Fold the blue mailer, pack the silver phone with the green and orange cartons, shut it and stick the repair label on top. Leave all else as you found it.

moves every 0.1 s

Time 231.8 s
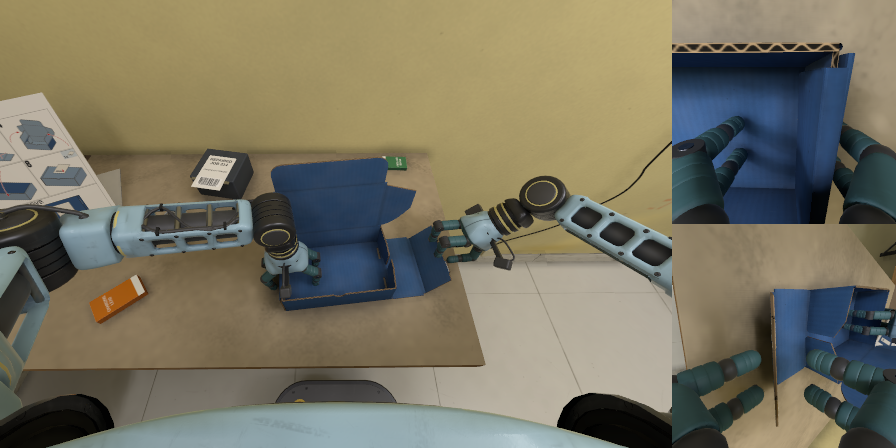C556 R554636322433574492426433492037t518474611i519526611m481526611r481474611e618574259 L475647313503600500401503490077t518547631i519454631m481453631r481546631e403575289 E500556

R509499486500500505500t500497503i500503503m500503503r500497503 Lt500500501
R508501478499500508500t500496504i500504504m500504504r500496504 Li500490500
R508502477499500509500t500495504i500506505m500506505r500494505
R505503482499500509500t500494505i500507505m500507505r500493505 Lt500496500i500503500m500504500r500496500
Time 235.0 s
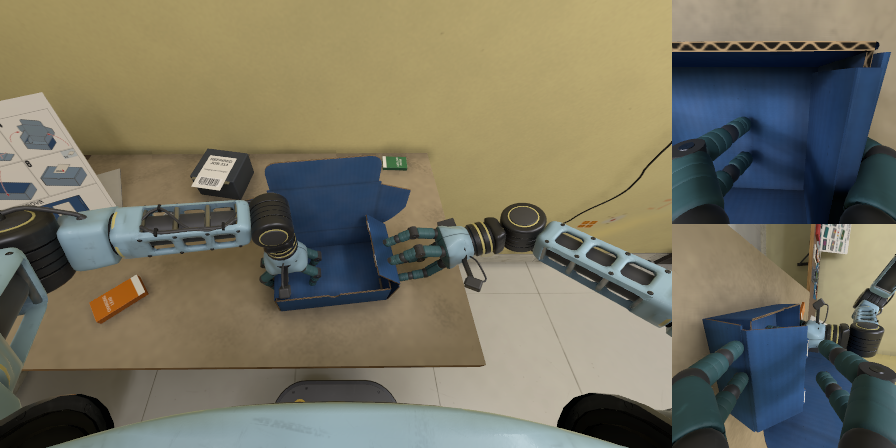C556 R528622311407534489466406496073t519453631i519542632m481542632r481453632e617579255 L475647313504600500401504489065t518542628i519461630m481460625r481542628e402575289 E500556

R498502500t500499500i500504500m500504499r500499500
R497504499t500498500i500507500m500506499r500498500
R496504499500500501500t500497500i500508500m500507500r500497500
R496505498t500501500i500503500m500502500r500500499
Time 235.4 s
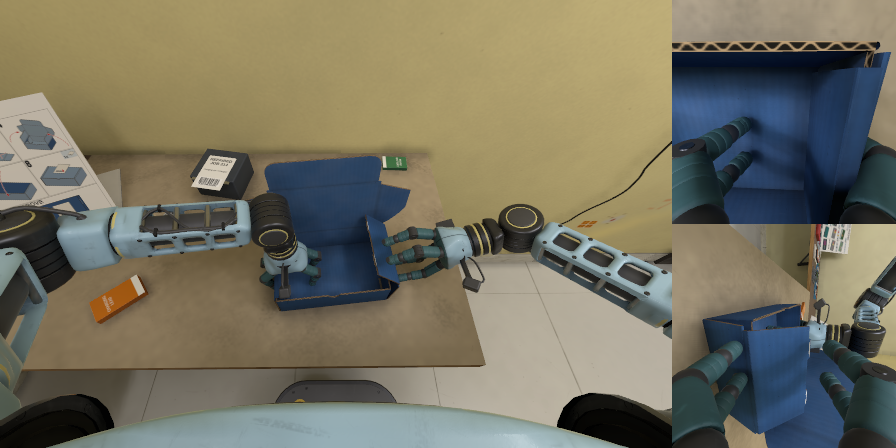C556 R528623311407534489466406496079t519452631i519547632m481547631r481452631e617580255 L475647313504600500401504489065t518542628i519461630m481460625r481542628e402575289 E500556

R496505499r500501500
R496505499500501501500t500504500i500495500m500494500r500506500
R496505499t500516500i500476499m500476499r500524499
R496505499500501502500t500527497i500459493m500459493r500540493
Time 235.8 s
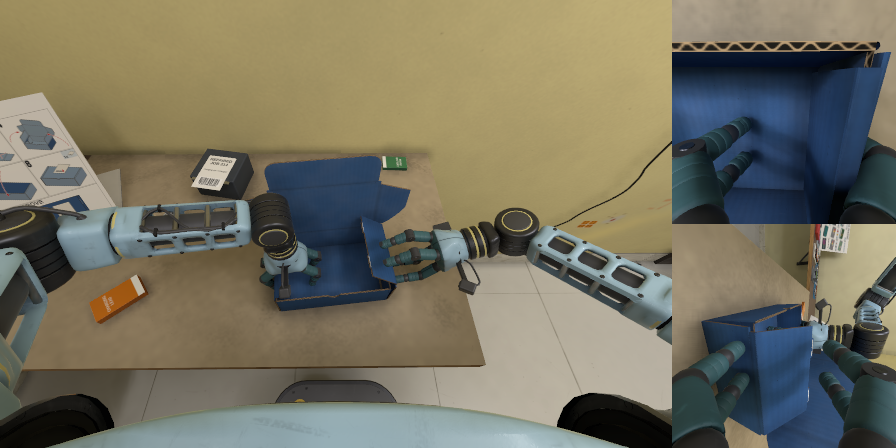C556 R526625310406533490467406496069t519457631i519542632m481541631r481457631e616581255 L475647313504600500401504489065t518542628i519461630m481460625r481542628e402575289 E500556

R496505499t500530494i500457488m500457488r500544488
R495504499t500521493m500470487r500532488
R493503498t500510494i500486493m500487491r500521490
R491506498500500496500t500504493i500498495m500499493r500505492
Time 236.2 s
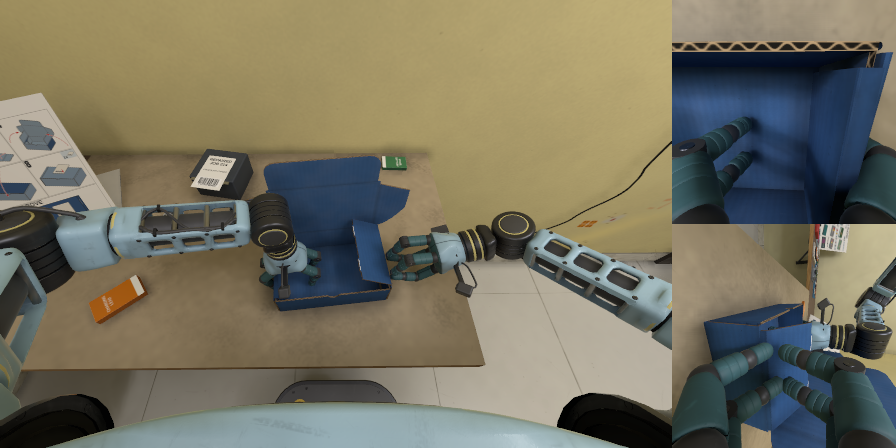C556 R526626310406532490468405497002t519483625i519502621m481505622r481493623e615582255 L475647313504600500401504490065t518542628i519461630m481460625r481543628e402575289 E500556

R488510498501500485500t500478492i500531498m500526497r500471496e501492510
R489515498502500474500t500482488i500528494m500525494r500476493
R488519498504500467500t500476494i500528498m500526498r500477498
R487520499504500466500t500510491i500493490m500492490r500500493
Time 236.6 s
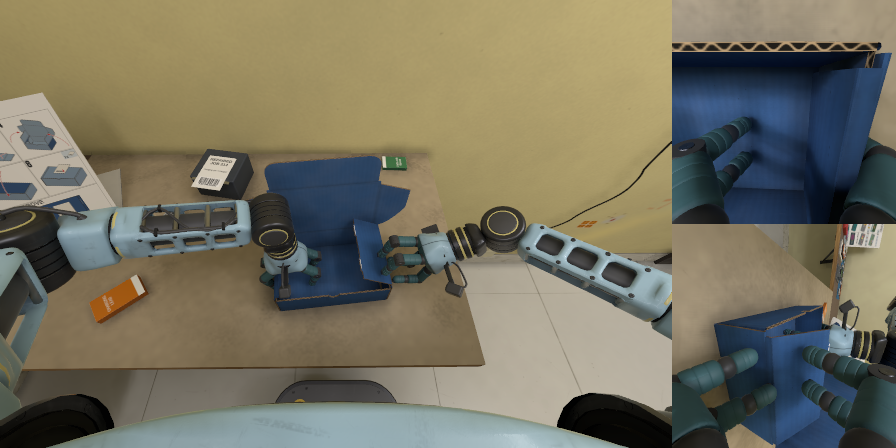C556 R522631309416553490447415495040t519471613i519527618m481528617r481480614e616579259 L475647313504600500401504490065t518542628i519461630m481460625r481543628e402575289 E500556

R488515500504500469500t500503496i500498492m500497492r500495493
R490512500503501473500t500496502i500503497m500503498r500493497
R492512500503501476500t500492505i500510500r500490500
R495514501503500479500t500497502i500506499m500506500r500494500
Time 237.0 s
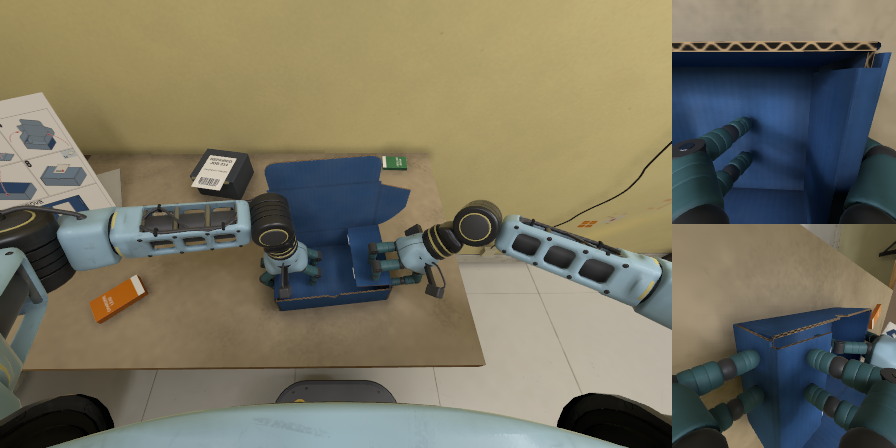C556 R520636309437577493423437492040t519472613i519528613m481528613r481474611e613578266 L475647313504600500401504490065t518542628i519461630m481460625r481542628e402575289 E500556

R497516501502500483500i500502499
R499515501502500488500t500503499i500497499m500496499r500503498
R500514500501500492500t500503499i500496499m500496499r500504499
R501511500500500495500i500496500m500496500
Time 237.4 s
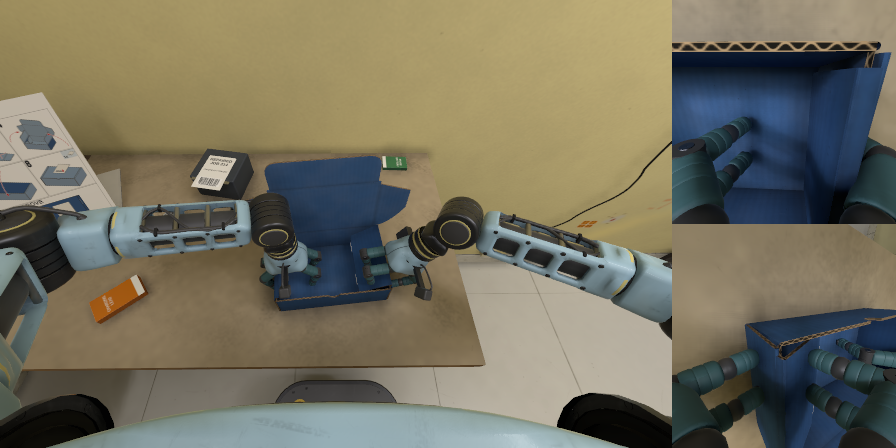C556 R520640309450587495414450491038t519473612i519527611m481527612r481475609e609580270 L475647313504600500401504490065t518542628i519461630m481460625r481542628e402575289 E500556

R501509500500500496500
R501508500
R502507500r500501501
R502507500
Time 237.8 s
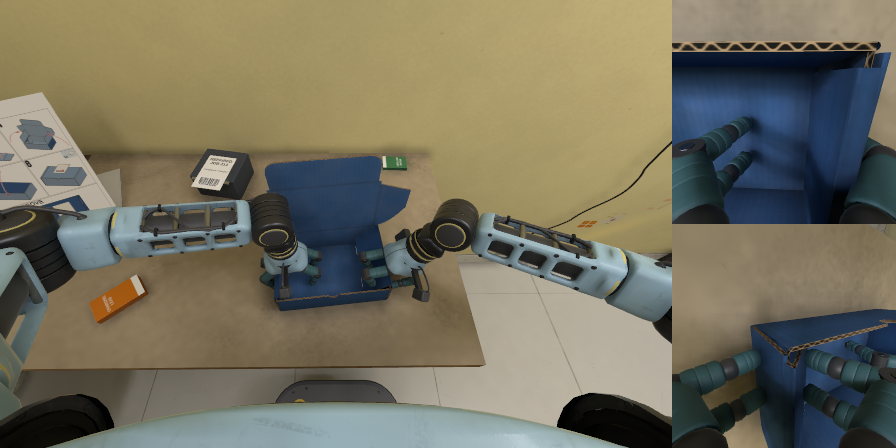C556 R520643309453588495412453491034t519475611i519524611m481524612r481478609e609580271 L475647313504600500401504490065t518542628i519461630m481460625r481542628e403575289 E500556

R503507500i500499500
R504506500t500503498i500496497m500496497r500503498
R504506500m500495497r500504498
R504506500t500503497i500495496m500495496r500505497
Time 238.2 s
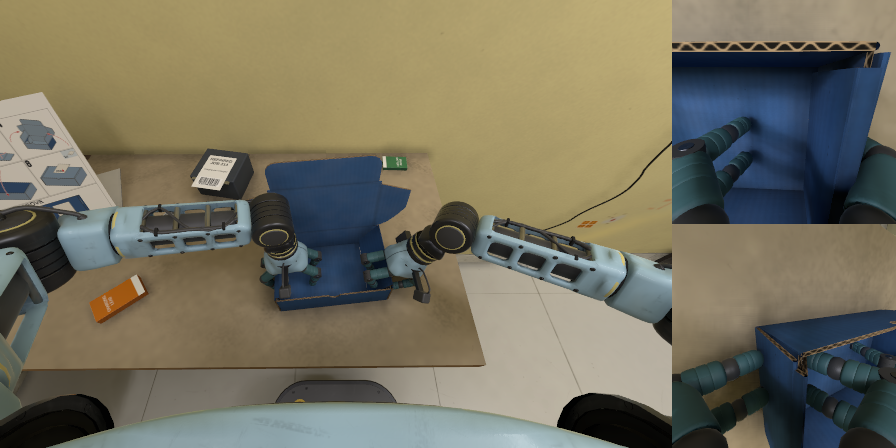C556 R521645309453588495412453491030t519477610i519523610m481523611r481480608e609581270 L475647313504600500401504490065t518542628i519461629m481460625r481542628e403575289 E500556

R504505500t500506496i500491494m500491494r500509497
R503504500t500506497i500491495r500508498
R503504500m500492495r500507498
R502504500500500497500t500503499i500492496m500492495r500507498
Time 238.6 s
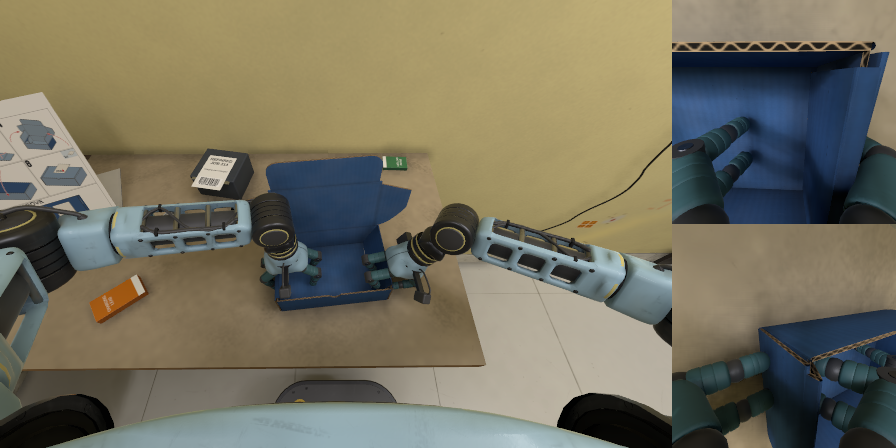C556 R522646310454588496412453491022t519482607i519520608m481520609r481484606e609581270 L475647313504600500401504490066t518542628i519460630m481460625r481542628e403575289 E500556

R502505499500500492500i500491495m500491495r500507498
R502506499501500487500t500502499r500507498
R502507499501499484500i500491495m500491495
R502507500502499483500t500502498m500492495
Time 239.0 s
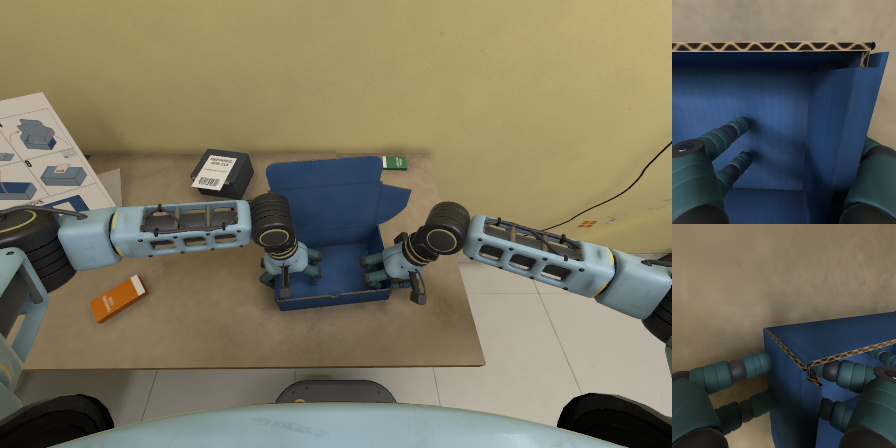C556 R523647310464593497407464491017t519484607i519517606m481517607r481486605e607582273 L475647313504600500401504490066t518542628i519460630m481460625r481542628e403575289 E500556

R502507500502499483500t500502498r500506498
R502507500502500485500i500494496m500494496r500507497
R502507500501500488500t500502497i500494497m500494497
R501507500500500492500t500503497r500507497
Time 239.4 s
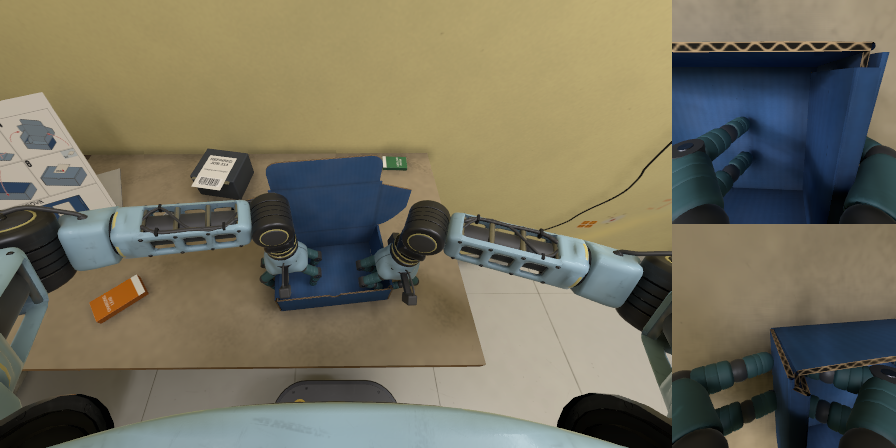C556 R524648310481598499402481490012t519485606i519513603m481513604r481488604e602583278 L475647313504600500401504490066t518542628i519460630m481460625r481542628e403575289 E500556

R501506500500499495500m500495498
hold
Ri500496498m500495498r500507497
Rt500503496i500495498
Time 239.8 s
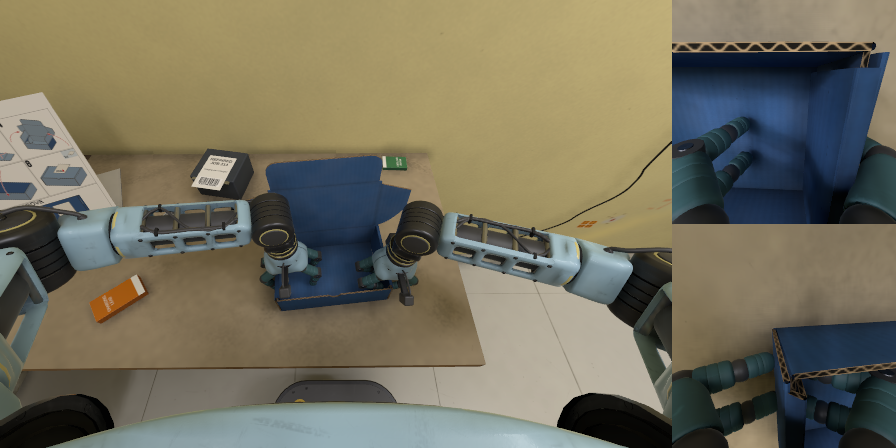C556 R524649310485599499402485490010t519486606i519511603m481512603r481489603e600583279 L475647313504600500401504490066t518542628i519460630m481460625r481542628e403575289 E500556

Rm500495498r500508497
Rt500503496i500495498
Rt500504496i500495498m500495498r500509497
Ri500494497m500494497r500509496
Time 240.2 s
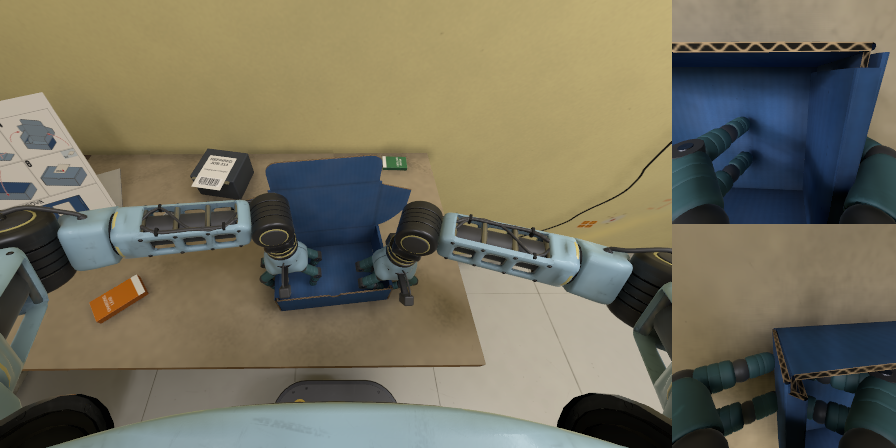C556 R524649310486599499402486490008t519487606i519511602m481511603r481489603e600583279 L475647313504600500401504490066t518542628i519460630m481460625r481542628e403575289 E500556

hold
Rt500503495i500494496m500494496r500510495
Rt500504495i500494496m500494496
hold
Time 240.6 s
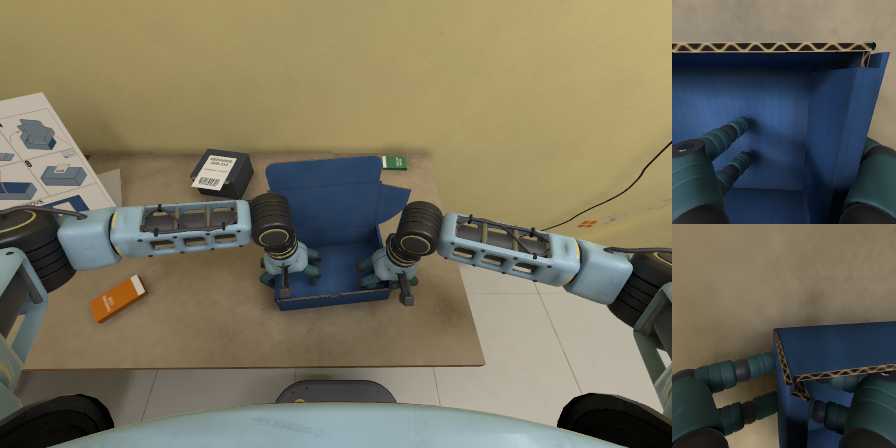C556 R524649310486599499402486490006t519487606i519510602m481510602r481490602e600583279 L475647313504600500401504490066t518542628i519460630m481460625r481542628e403575289 E500556

hold
hold
R499503499t500502496i500495497m500495497r500508496 L498503499
Rt500501497i500497499m500497499r500506498 L496496498
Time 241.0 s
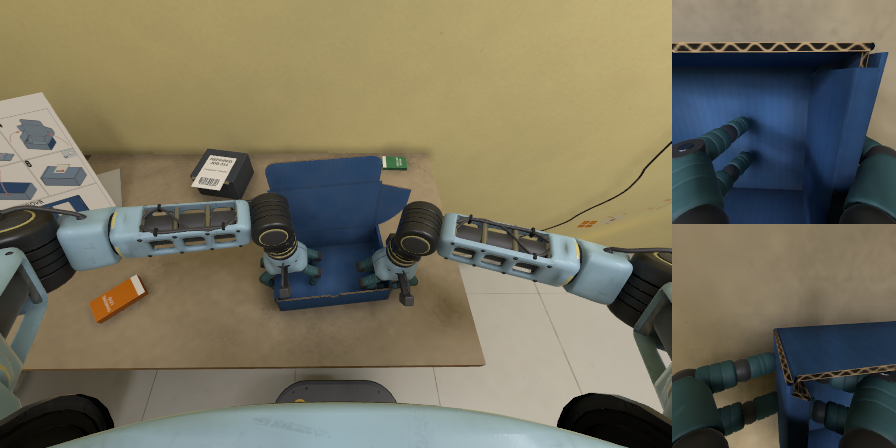C556 R524649310486599499402486490006t519488606i519510602m481510602r481490602e600583279 L475647313504600500401504489067t518542628i519459630m481460625r481542629e402575289 E500556

Rt500500498i500498500m500498500r500505499 L496484498
Rt500500498i500499500m500499500r500504500 L496471498t500505503i500495501m500493506r500505503
Rt500500498i500500501 L497462498
Rt500500498m500500501r500503500 L497459499
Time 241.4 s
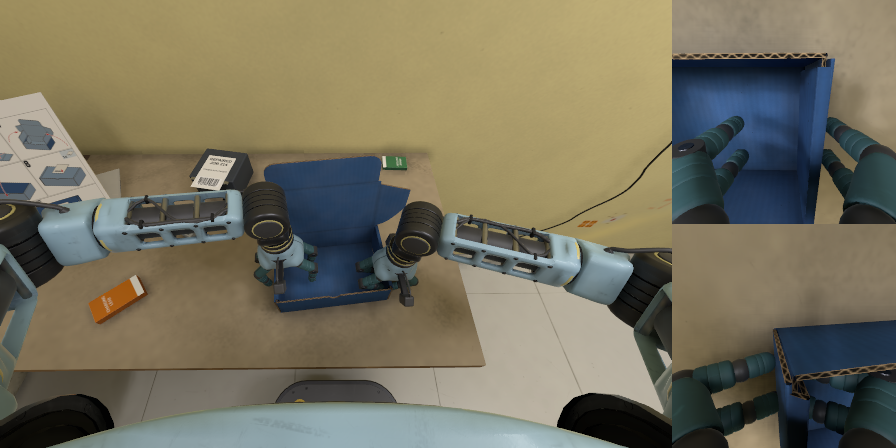C556 R524649309486599499402486490008t519486606i519510603m481511603r481490602e600583278 L473638312502600501401502489077t518546631i519453631m481454630r481546631e401572288 E500556

L500460501e498481505
Rt500500498 L504462502500500500500t500496498i500505497m500505495r500495496
Ri500500501r500503501 L513469506502500495500t500496497m500506494r500496497
Ri500500501r500502501 L523479510504499489500t500495494i500506494m500507491r500494494
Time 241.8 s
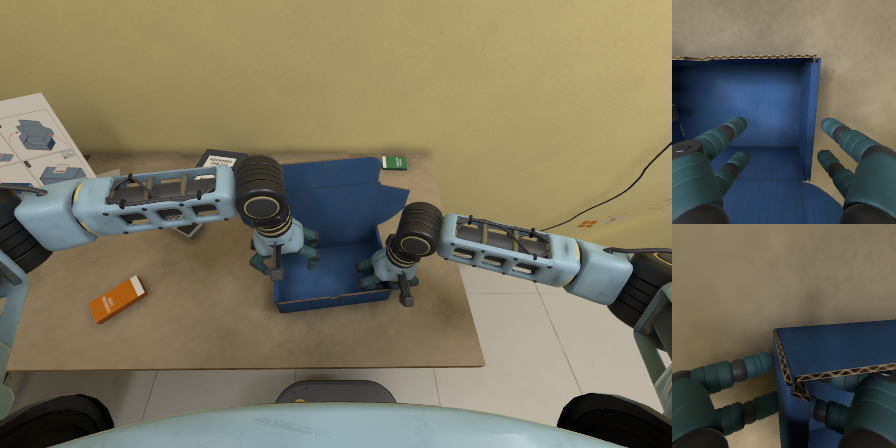C556 R524649309485599499402485490010t519485606i519511604m481512604r481490602e600583278 L475626313505600502401505489069t518543629i519457629m481458626r481543629e400566290 E500556

Rt500501498i500500499 L530488514506499484500t500495491i500505491m500506492r500495491
Ri500500499 L534494515507499481500t500495491i500505491m500506492r500495491
L535497516508499480500t500495492i500505492m500506493r500495492
Ri500499500m500499500 L535498516508499480500t500494493i500506493m500507494r500494493
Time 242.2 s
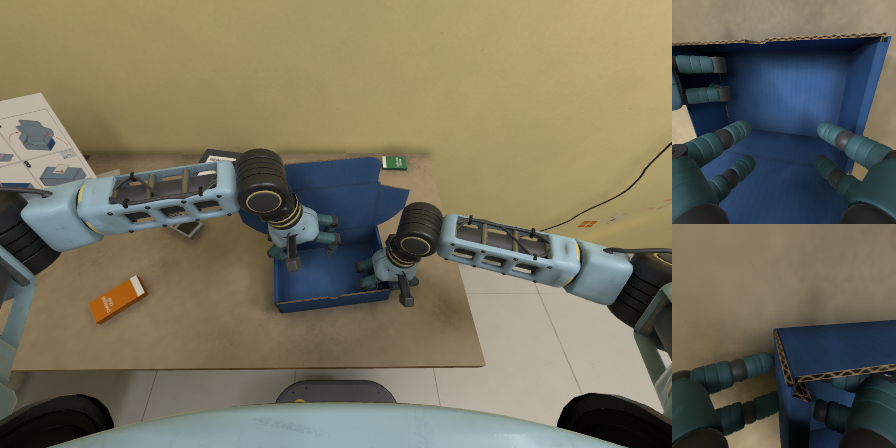C556 R524649309485599499402485490011t519485606i519512604m481512604r481490602e600583278 L487624319524597509404525489056t518536619i519464619m481466617r481536619e401568290 E500556

L536499515508499480500t500493494i500507494m500507494r500493494
Ri500499500 L536500513507499480500t500493494i500507494m500506495r500493494
L537501512506499481500t500495496i500506495m500504496r500494495
L537501511505499482500t500496497i500504496m500503497r500496496
